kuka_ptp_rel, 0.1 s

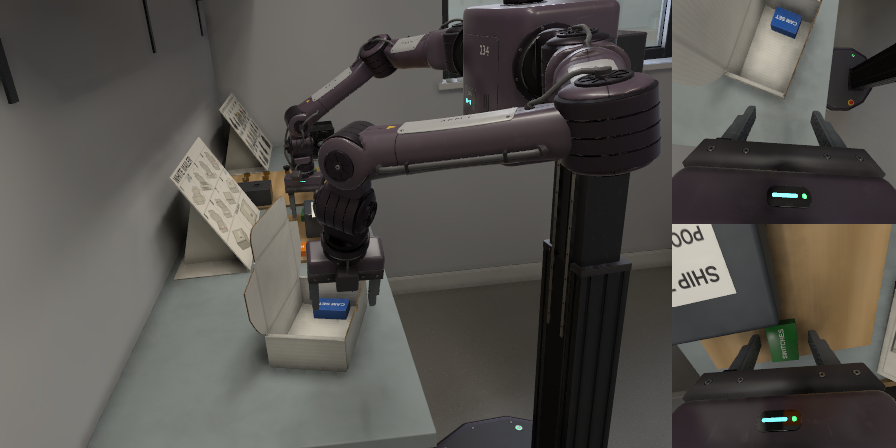R joints 84 65 -121 65 -55 12 15, 453 -544 887, 0 0 -100, 98 -19 0, 68. L joints 85 69 -95 105 -66 14 34, 455 242 1031, 2 -41 -91, -100 6 -5, 80. Torso joints 848. Base. Camera 542 1005 1476, -10 -92 -38, -99 14 -8

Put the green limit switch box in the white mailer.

R: PTP_REL {A1 -0.03, A2 -0.02, A3 -0.03, A4 -0.05, A5 0.03, A6 0.05, A7 -0.09}
R: GRIP(28.2)
